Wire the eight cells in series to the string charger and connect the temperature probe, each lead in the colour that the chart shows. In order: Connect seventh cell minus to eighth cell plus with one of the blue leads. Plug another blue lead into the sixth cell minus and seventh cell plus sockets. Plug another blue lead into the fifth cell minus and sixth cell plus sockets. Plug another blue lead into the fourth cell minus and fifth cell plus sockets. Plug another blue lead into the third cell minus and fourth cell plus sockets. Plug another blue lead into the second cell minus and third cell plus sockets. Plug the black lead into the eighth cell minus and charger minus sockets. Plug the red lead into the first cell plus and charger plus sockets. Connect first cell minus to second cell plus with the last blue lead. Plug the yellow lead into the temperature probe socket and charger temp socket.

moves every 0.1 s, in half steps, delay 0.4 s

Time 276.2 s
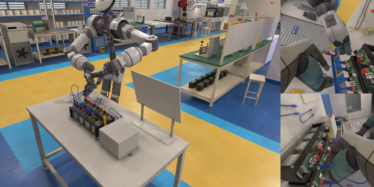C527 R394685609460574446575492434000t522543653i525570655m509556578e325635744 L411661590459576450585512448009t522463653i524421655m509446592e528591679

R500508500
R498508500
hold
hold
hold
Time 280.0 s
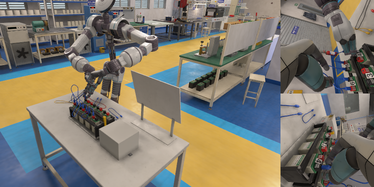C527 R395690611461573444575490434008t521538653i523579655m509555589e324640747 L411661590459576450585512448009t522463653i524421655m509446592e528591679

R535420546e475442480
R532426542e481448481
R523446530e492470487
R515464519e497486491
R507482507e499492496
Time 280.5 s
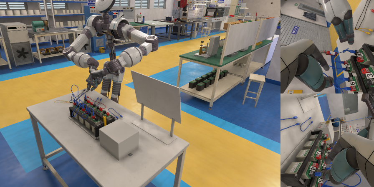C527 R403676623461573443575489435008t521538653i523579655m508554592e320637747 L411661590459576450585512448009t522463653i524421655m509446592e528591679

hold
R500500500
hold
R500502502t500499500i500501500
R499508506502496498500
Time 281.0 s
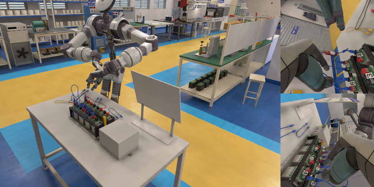C527 R409663630461573444575489434008t521538653i523579655m508554592e317630744 L411661590459576450585512448009t522463653i524421655m509446592e528591679

R496516513509492497500
R490530525515486494500
R489540533521480493500
R487550540526476492500
R487552542528474490500
R485556544530474489500
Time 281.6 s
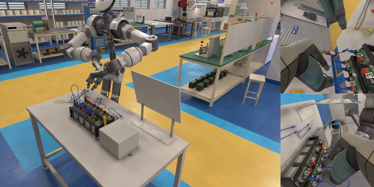C527 R409664631462574444576490436009t521537653i523579655m508554593e316629745 L411661590459576450585512448009t522463653i524421655m509446592e528591679

R487558544532474489500
R487556542532474491500
R487556542530474491500
R487556542530474489500
R487556544530474489500
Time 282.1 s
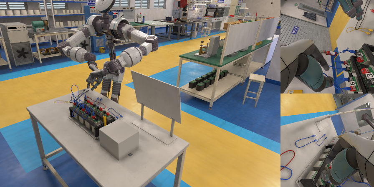C527 R406678643478587456588498452009t521537653i523579655m508554593e306625749 L411661590459576450585512448009t522463653i524421655m509446592e528591679

R487556542530474491500
R489558543530474491500
R492560539528476490500
R492564533524480492500e526534500
R495566519517488497500
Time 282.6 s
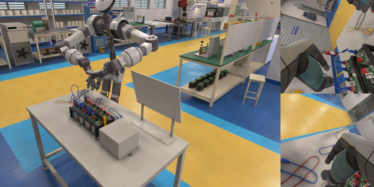C527 R403693655493597477596500473009t521537653i523579655m508554593e303625752 L411661590459576450585512448009t522463653i524421655m509446592e528591679

R496564510508494499500
R501552504504498499500
R500536502
hold
R500506500
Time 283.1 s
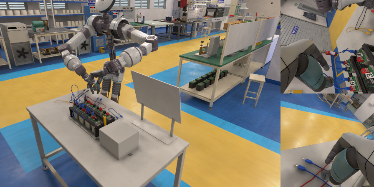C527 R401709665502600498600497491009t521537653i523579655m508554593e308633753 L411661590459576450585512448009t522463653i524421655m509446592e528591679

hold
hold
hold
hold
R500498502
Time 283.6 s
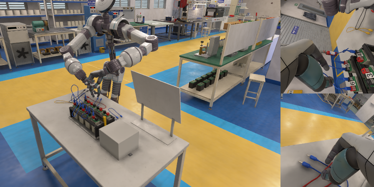C527 R401717665503600500600497492009t521537653i523579655m508554593e311638753 L411661590459576450585512448009t522463653i524421655m509446592e528591679

hold
hold
hold
R502504511
R503510521500498500500
R502518537e483506517
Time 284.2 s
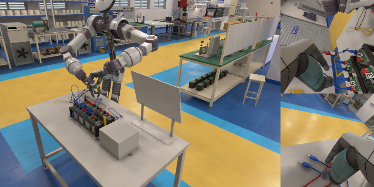C527 R401717665503600499600497492009t521537653i523579655m508554593e311638753 L411661590459576450585512448009t522463653i524421655m509446592e528591679

R502524547500498500500e478508523
R502526547
R502528539
R498524524
R500522514
R499522506
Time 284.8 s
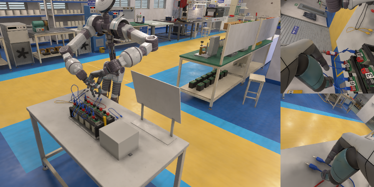C527 R401719671503600499600497493009t521537653i523579655m508554593e308639757 L411661590459576450585512448009t522463653i524421655m509446592e528591679

R500520502
R498514498
R500508498
R500508500
hold
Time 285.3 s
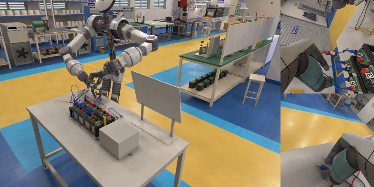C527 R402727678503600499600497494009t521537653i523579655m508554593e307643761 L411661590459576450585512448009t522463653i524421655m509446592e528591679

hold
Rt499499500
hold
hold
R500508500t499500500i500499500
Rt500504500i501495500
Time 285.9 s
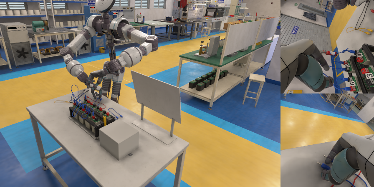C527 R402728678502600500600498494009t522537653i523579655m508554593e307643761 L411662590459576450585512448009t522463653i524421655m509446592e528591679

hold
Ri500495500
Rt500505500i500495500
Ri500495500
Rt500505500i501495500
Rt500507500i501495500
Rt499503499i500499499
Rt500507498i501495498m500500499
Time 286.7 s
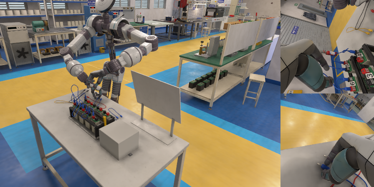C527 R401728678502600500600498494005t522538653i524573655m508554593e307643761 L411661590459576450585512448009t522463653i524421655m509446592e528591679

Rt500512496i501491496m500499496
Rt501515495i502488496
Rm500500496
Rt501514496m500500496
Rm500500496
